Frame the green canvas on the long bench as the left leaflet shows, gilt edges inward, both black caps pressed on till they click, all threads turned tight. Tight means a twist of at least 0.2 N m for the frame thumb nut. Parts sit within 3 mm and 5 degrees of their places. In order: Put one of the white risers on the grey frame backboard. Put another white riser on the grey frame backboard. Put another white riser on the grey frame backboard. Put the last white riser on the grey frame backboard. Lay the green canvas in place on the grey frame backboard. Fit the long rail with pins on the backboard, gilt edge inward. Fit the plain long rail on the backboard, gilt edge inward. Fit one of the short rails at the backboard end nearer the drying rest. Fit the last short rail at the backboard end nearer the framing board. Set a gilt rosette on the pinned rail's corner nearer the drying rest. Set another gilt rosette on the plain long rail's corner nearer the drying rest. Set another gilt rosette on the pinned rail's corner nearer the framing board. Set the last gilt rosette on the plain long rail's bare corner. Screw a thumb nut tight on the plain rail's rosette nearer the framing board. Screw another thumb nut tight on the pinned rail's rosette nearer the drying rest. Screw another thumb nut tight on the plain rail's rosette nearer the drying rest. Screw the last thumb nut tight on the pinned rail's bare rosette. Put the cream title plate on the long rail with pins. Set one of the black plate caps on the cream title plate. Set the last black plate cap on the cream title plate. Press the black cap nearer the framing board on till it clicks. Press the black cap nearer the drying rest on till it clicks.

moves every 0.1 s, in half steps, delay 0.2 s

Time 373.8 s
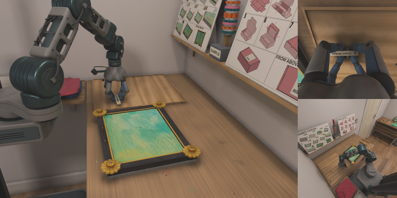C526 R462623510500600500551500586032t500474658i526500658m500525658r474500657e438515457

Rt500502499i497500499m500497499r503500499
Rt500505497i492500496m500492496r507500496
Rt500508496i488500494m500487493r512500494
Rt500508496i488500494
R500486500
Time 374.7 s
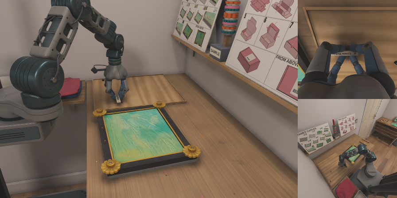C526 R462619510500600500551500586026t500478657i523500657m500522657r477500657e438513456

R506454428
R508478404499498502500
R510492393
R508498392
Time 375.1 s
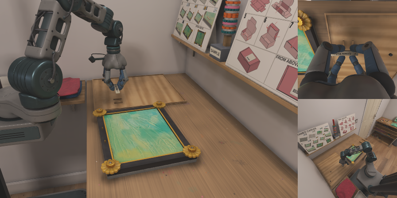C526 R463606502500600500551500586026t500478657i523500657m500522657r477500657e434506445

R508500392498498499500
R509500390e468492434
R511500391499498502500
R509500390499498502500
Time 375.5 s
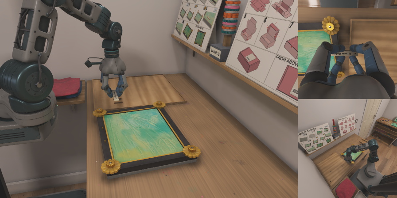C526 R464604479500600500550500587026t500478657i523500657m500522657r477500657e428501429

R510500393
R510500393498498499500
R508500392
R509506397500498500500
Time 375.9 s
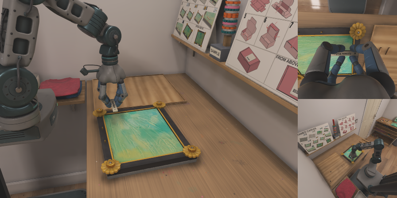C526 R466605456500600500549500587025t500478657i523500657m500522657r477500657e421499416

R508518408
R506530432
R502538467497500501500
R500534491
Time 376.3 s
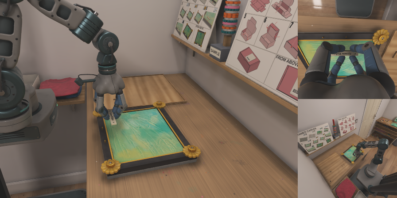C526 R468606435500600501547499588025t500478657i523500657m500522657r477500657e416498407

hold
hold
hold
hold
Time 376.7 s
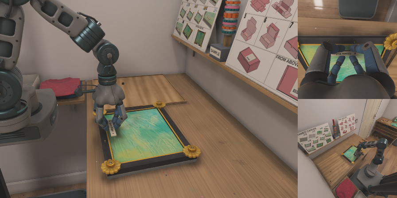C526 R468612430500600500547500588025t500478657i523500657m500522657r477500657e419499407

hold
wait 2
R482502495t500506498i489501495r511501495
R466504488
R464510487501500498500
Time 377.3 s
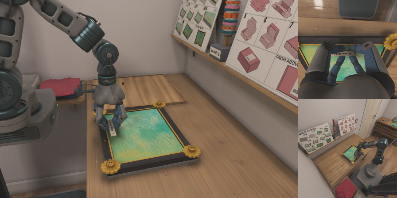C526 R468612431500600500547500588025t500478657i523500657m500522657r477500657e418499407

R474516490
R486512497
hold
R500500500
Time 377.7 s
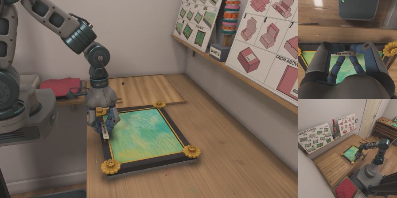C526 R461615428501600500547500588026t500477657i523500657m500522657r477500657e415498406

hold
hold
hold
R498510499
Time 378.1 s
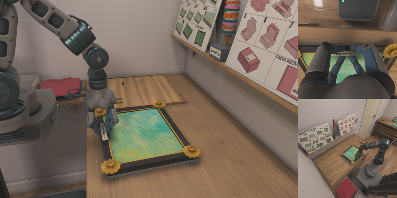C526 R461615428500600500547500588026t500477657i523500657m500522657r477500657e415498406

R498518499499502502500
R500514500
R500506500
hold
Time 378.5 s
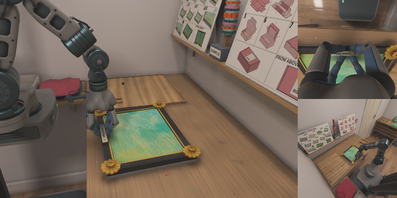C526 R461617428500600500548500588025t500477657i523500657m500522657r477500657e417499407

hold
R502504501
R504502500
R503502502
R501502503500498500500
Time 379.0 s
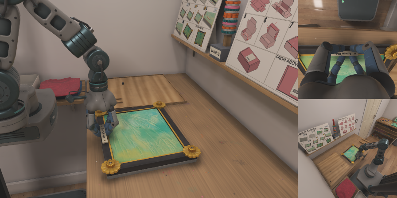C526 R461617428500600500548500588026t500477657i523500657m500522657r477500657e417499407

R496500503500500500500
R495500502
R496500500
R497500498
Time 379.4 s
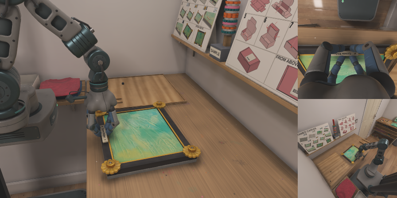C526 R461617428500600500548500588026t500477657i523500657m500522657r477500657e417499407

R497500496
R498500495500498500500
R500500496500500500500
R502500497
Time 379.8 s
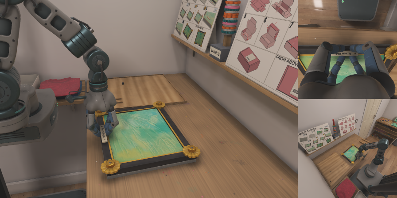C526 R461617428500600500548500588026t500477657i523500657m500522657r477500657e417499407

R504500500
hold
R501500503
R499500502
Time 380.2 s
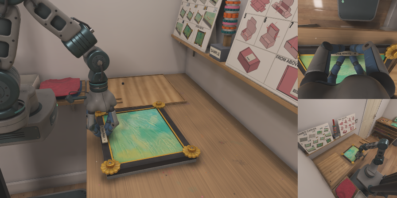C526 R461617428500600500548500588026t500477657i523500657m500522657r477500657e417499407

R497502501
hold
hold
hold
